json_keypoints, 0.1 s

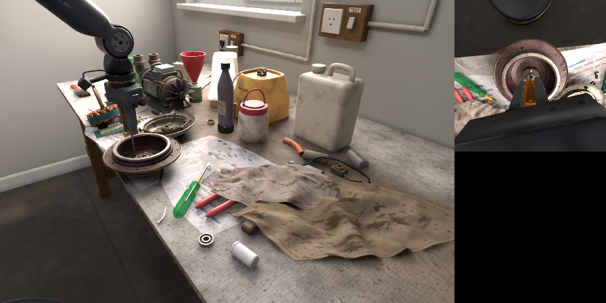R 550 30 127, 0 0 -100, -20 98 0, 19. Base. Camera 348 -702 461, 50 71 -49, 82 -58 0
{"arm": {"points": [549.8, 30.5, 247.2, 553.8, 11.1, 127.2, 546.0, 49.5, 127.1]}, "base": [0.0, 0.0, 0.000]}

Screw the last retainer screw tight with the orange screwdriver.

{"arm": {"points": [550.5, 30.0, 246.4, 557.2, 22.2, 126.5, 544.0, 37.4, 126.4]}, "base": [0.1, 0.0, 0.000]}
